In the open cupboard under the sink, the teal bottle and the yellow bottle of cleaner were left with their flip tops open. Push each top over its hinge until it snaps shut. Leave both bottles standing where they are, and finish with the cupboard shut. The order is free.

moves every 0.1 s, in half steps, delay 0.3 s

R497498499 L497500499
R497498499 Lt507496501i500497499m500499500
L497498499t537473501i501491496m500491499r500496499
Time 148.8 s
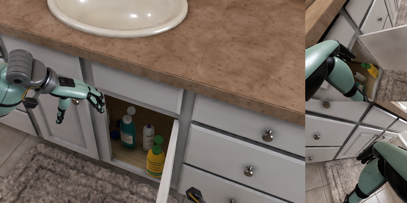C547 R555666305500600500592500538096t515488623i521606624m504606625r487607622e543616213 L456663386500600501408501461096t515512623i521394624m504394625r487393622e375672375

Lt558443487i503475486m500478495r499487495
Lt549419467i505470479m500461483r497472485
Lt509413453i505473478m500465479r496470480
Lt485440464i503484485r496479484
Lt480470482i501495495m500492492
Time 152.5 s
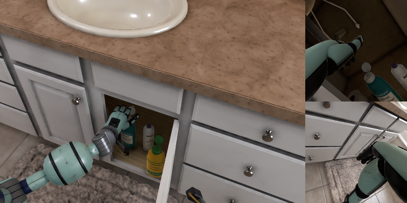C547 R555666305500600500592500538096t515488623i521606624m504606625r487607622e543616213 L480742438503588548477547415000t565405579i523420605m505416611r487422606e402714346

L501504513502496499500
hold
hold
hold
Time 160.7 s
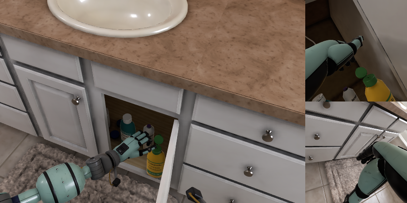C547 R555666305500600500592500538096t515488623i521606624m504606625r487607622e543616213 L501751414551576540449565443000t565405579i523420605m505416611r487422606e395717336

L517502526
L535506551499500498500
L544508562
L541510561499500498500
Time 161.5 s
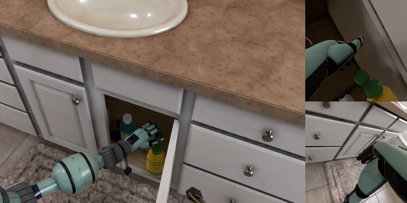C547 R555666305500600500592500538096t515488623i521606624m504606625r487607622e543616213 L513754429553575540450565443000t565405579i523420605m505416611r487422606e411715346

L504522537497500508500
L499532524494500507500
L497540503494500507500
L495538487495500504500
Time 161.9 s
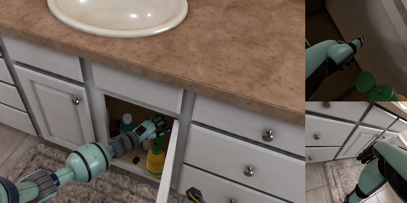C547 R555666305500600500592500538096t515488623i521606624m504606625r487607622e543616213 L517757440551576539449564443000t565405579i523420605m505416611r487422606e421712352

L492528475
L493508471497500499500
L492490469497500499500
L492478469497500499500
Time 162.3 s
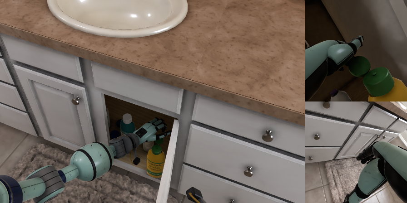C547 R555666305500600500592500538096t515488623i521606624m504606625r487607622e543616213 L517767439549580536446560441000t565405579i523420605m505416611r487422606e426711354

L491476467497500497500
L490480465497500497500
L490486463497500497500
L491492461497500497500
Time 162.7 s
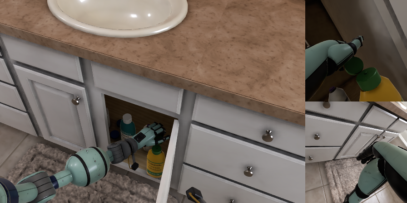C547 R555666305500600500592500538096t515488623i521606624m504606625r487607622e543616213 L515764432550580534447559439000t565405579i523420605m505416611r487422606e418713351

L492496462
L490498465499500498500
L493500471
L494504479
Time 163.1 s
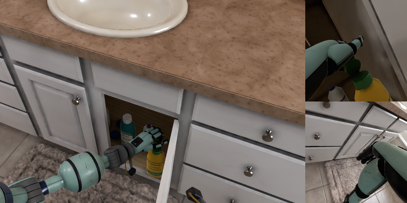C547 R555666305500600500592500538096t515488623i521606624m504606625r487607622e543616213 L514762424551580533448559438000t565405579i523420605m505416611r487422606e411715347

L496502489
hold
L499498498
hold
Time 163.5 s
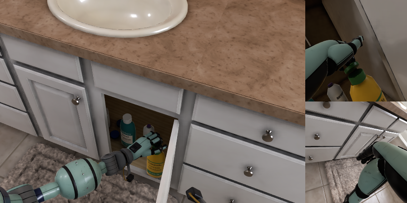C547 R555666305500600500592500538096t515488623i521606624m504606625r487607622e543616213 L512763420551579533448559438000t565405579i523420605m505416611r487422606e409717343

hold
L499502498
L499508498
L499510498
L498510501
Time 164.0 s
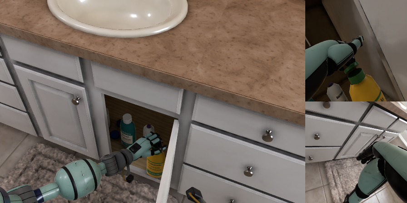C547 R555666305500600500592500538096t515488623i521606624m504606625r487607622e543616213 L512763420551579533448559438000t565405579i523420605m505416611r487422606e409717343

L498508501
L497512499
L499498498500500500500m499501500
hold
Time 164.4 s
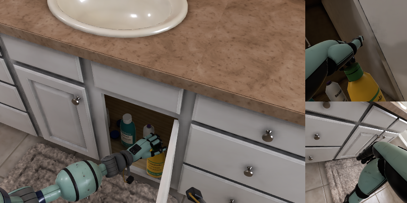C547 R555666305500600500592500538096t515488623i521606624m504606625r487607622e543616213 L513765420552579533448559438000t565405579i523420605m505415611r487421606e411718341

Lm499502500
hold
Lm500501501
hold
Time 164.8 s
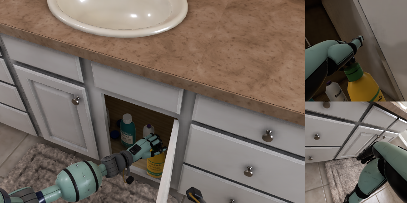C547 R555666305500600500592500538096t515488623i521606624m504606625r487607622e543616213 L513765419552579533448559438000t565405579i523420605m504416611r487422606e411718341

Lm501501501
L491484499496506500500
L482464498490514502500
R497498499 L472438494487520505500
L465418482484524508500m500500499e418402612
L464408469485524510500
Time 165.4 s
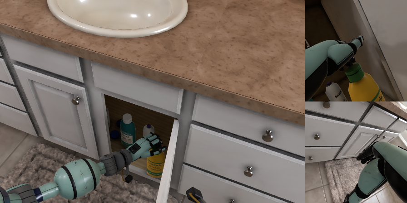C547 R555666305500600500592501538096t515488623i521606624m504606625r487607622e543616213 L512763419552580530446558439000t565405579i523420605m505416612r487422606e409717343

L466406462487524511500
L468406457490520513500
L472406451492516512500
L476408445493514514500
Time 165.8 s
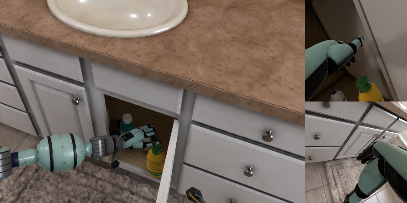C547 R555666305500600500592500538096t515488623i521606624m504606625r487607622e543616213 L504743413550586512432547445000t565405579i523420605m505417611r487422606e386691369

L475404443495514515500
L480406439497514514500e499384541
L489408435498512516500e507416528
L499408434498512518500e518438523
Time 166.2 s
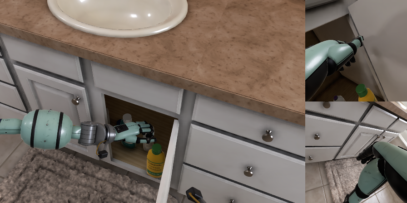C547 R555666305500600500592501538096t515488623i521606624m504606625r487607622e543616213 L499726404543590504423539450000t565405579i523420605m505417611r487422606e380672378

L506410433498514518500e527442526
L513414430498514518500
L519416428498514522500
L528422429500514526500
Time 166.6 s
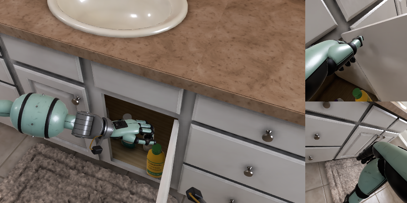C547 R555666305500600500592501538096t515488623i521606624m504606625r487607622e543616213 L497708390531595499414528456000t565405579i523420605m505416611r487422606e377655383

L538434433501514530500
L547450445502516532500
L555466455502516532500
L570484464501510523500
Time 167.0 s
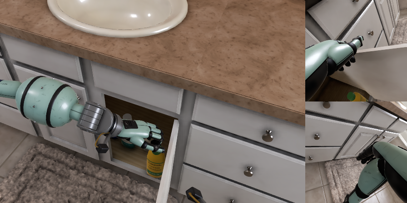C547 R555666305500600500592500538096t515488623i521606624m504606625r487607622e543616213 L503690373511599497406509467000t565405579i523420605m505416611r487422606e394632391

L583500471500504511500
L579522477e621474480
L562540482499502498500e600504486
L535554490e572520493
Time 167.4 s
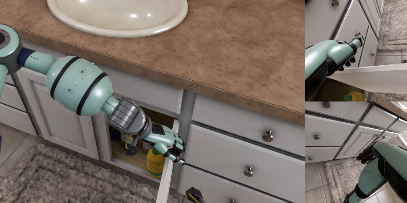C547 R555666305500600500592500538096t515488623i521606624m504606625r487607622e543616212 L517686365493600498404493474000t565405579i523420605m505416611r487422606e422608387

L507562497e551524497
L486560501e533516498
L475544503e519512499
L467526504
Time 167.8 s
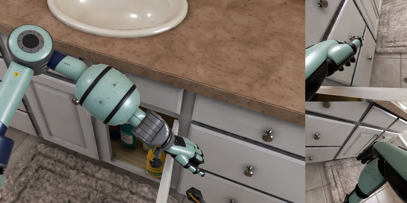C547 R555666305500600500592500538096t515488623i521606624m504606625r487607622e543616212 L527695363493600497404492475000t565405579i523420605m505416611r487422606e434608386

L462510507
L455502507500496500500
L449500507502492499500
L446500506501490497500
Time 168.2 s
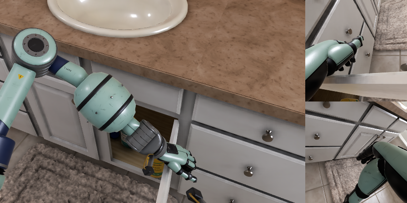C547 R555666305500600500592501538096t515488623i521606624m504606625r487607622e543616213 L522703364494600497403493475000t565405579i523420605m505416611r487422606e435611387

L449500503501488497500
L466498501501492497500
hold
hold
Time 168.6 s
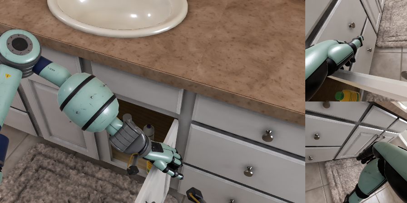C547 R555666305500600500592500538096t515488623i521606624m504606625r487607622e543616212 L511704365496600498405495468000t565405579i523420605m505416611r487421606e421616390

hold
hold
hold
L496500500
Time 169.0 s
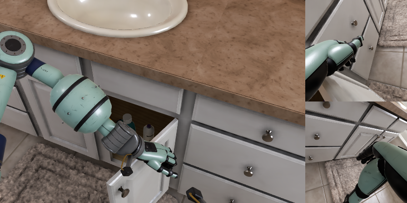C547 R555666305500600500592500538096t515488623i521606624m504606625r487607622e543616212 L509704365496600498406496467000t565405579i523420605m505416611r487422606e419616390

L494500500
hold
hold
hold
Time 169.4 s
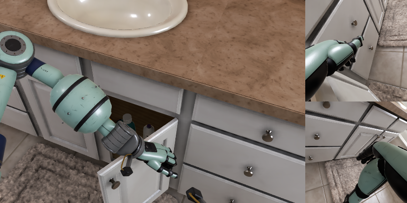C547 R555666305500600500592500538096t515488623i521606624m504606625r487607622e543616212 L509704365496600498406496467000t565405579i523420605m505416611r487422606e419617390

L496498500500498500500
L495498498502496499500
L490500497502496499500
L488500498
L487500501502496499500
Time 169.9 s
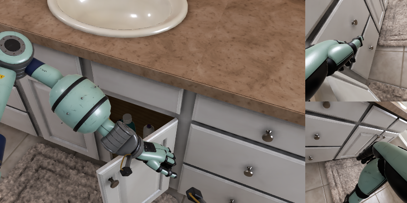C547 R555666305500600500592500538096t515488623i521606624m504606625r487607622e543616212 L508704365497600498406496466000t565405579i523420605m505416611r487422606e419617391

L488498503
L486500503502496499500
L486500503
L488500503501498497500
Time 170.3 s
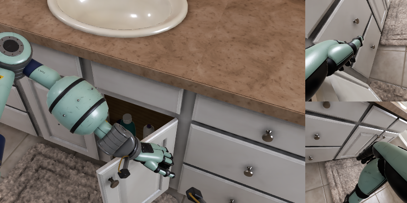C547 R555666305500600500592500538096t515488623i521606624m504606625r487607622e543616213 L506704365497600499407497463000t565405579i523420605m505416611r487422606e417618391

L488498503501496497500
L486500503499496498500
L488500503501496497500
L488500503
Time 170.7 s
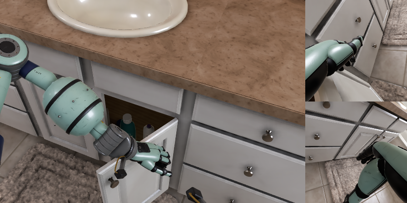C547 R555666305500600500592500538096t515488623i521606624m504606625r487607622e543616213 L504704366498600500408498461000t565405579i523420605m505416611r487422606e414620391

L488500503501498497500
L491498504
L494498502500498500500
hold
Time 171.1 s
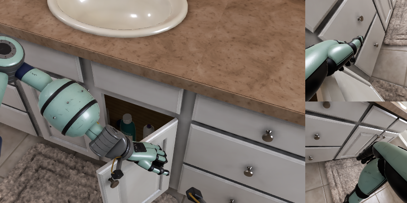C547 R555666305500600500592500538096t515488623i521606624m504606625r487607622e543616212 L502705367500600500409500459000t565405579i523420605m505416611r487422606e411622392

hold
L476502510502492495500
L458506519505486491500
L452510525508482488500
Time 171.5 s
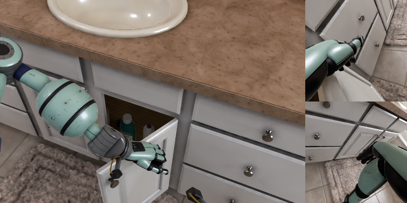C547 R555666305500600500592500538096t515488623i521606624m504606625r487607622e543616212 L502705367500600500409500458000t565405579i523420605m505416611r487422606e410622392

L457512528509480486500
L460514529509480486500
L462514530509480486500
L466514535512482487500
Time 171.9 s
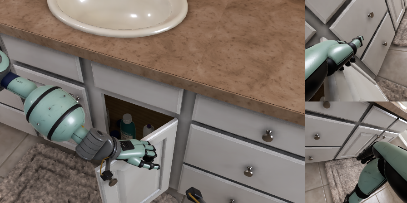C547 R555666305500600500592500538096t515488623i521606624m504606625r487607622e543616212 L495706371507600505414509449000t565405579i523420605m505416611r487421606e400630392

L471512540512482487500
L472512543512482487500
L473512545514484486500e486516493
L478512547516484485500e497506499
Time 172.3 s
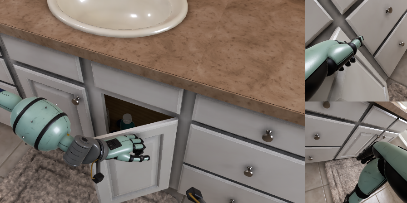C547 R555666305500600500592501538096t515488623i521606624m504606625r487607622e543616213 L488710380518597515425523438000t565405579i523420605m505416611r487422606e386644388

L483512550514484486500e516492507
L488510546513486489500
L490506540512488491500
L491502538510488492500
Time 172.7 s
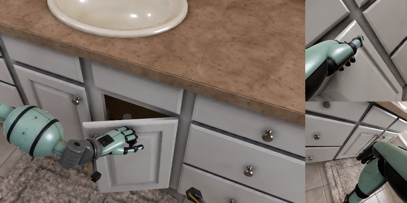C547 R555666305500600500592500538096t515488623i521606624m504606625r487607622e543616212 L484713391525593528437537432000t565405579i523420605m505416611r487422606e380650385

L492502535508490493500
L496502534509492494500
L498502533509492494500
L499502530509492494500e582448521
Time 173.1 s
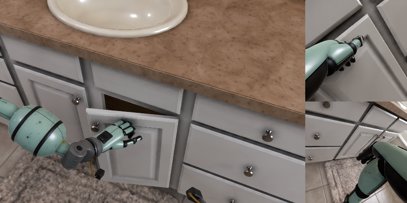C547 R555666305500600500592500538096t515488623i521606624m504606625r487607622e543616212 L484715399528589537445546430000t565405579i523420605m505416611r487422606e386645388

L498502527507492495500e573460516
L498500516e554472511
L496496506e535482506
hold
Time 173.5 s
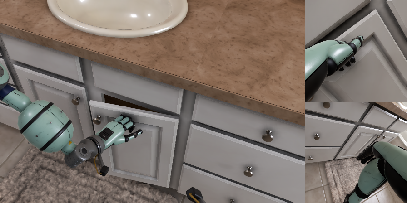C547 R555666305500600500592500538096t515488623i521606624m504606625r487607622e543616212 L485716405530585543451552430000t565405579i523420605m505417611r487422606e398636391

hold
hold
L498498505
L499496509
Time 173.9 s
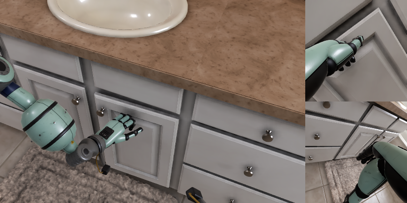C547 R555666305500600500592500538096t515488623i521606624m504606625r487607622e543616213 L485716406529585544452553430000t565405579i523420605m505417611r487422606e399635392

L498496512
L498496512
L500496511
L501496513
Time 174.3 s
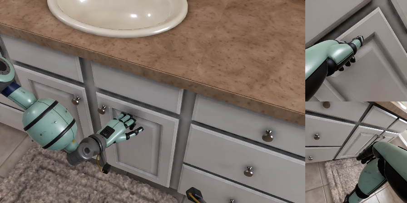C547 R555666305500600500592500538096t515488623i521606624m504606625r487607622e543616213 L486716407529585544452553430000t565405579i523420605m505417611r487422606e399635392

L501496513
L500496511
L500496511
L500496511
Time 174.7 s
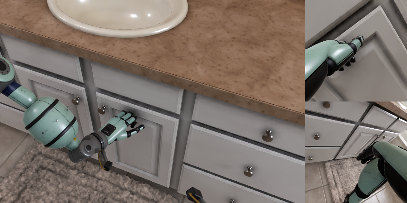C547 R555666305500600500592500538096t515488623i521606624m504606625r487607622e543616212 L487716410529585544452553430000t565405579i523420605m505417611r487422606e400635392

L500496511
L501496513m500498501
L496498500m499496501
Lm499494502
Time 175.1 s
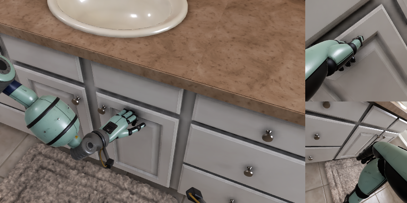C547 R555666305500600500592500538096t515488623i521606624m504606625r487607622e543616212 L487716411529585544452553430000t565405579i523420605m505418610r487422606e400635392

L496498500m499495501
hold
Lm500496501
hold
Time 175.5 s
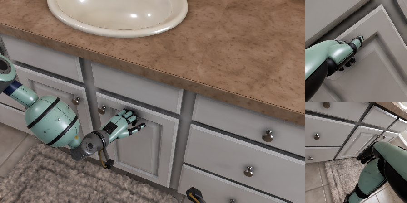C547 R555666305500600500592500538096t515488623i521606624m504606625r487607622e543616212 L487716411529585544452553430000t565405579i523420605m505417611r487422606e400635392

L493496498
L489496487e534480504
L485496472e543476505
L479494459m500501499e534484504
L475496454m500502499
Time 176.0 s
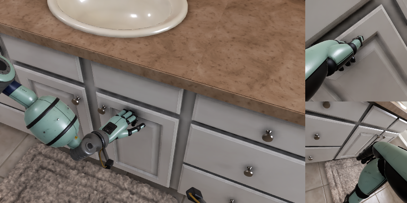C547 R555666305500600500592500538096t515488623i521606624m504606625r487607622e543616213 L486717410530585544452553430000t565405579i523420605m505414612r487422606e401634392

L477498459m500502499
L484498470
L490496485m500501500
hold
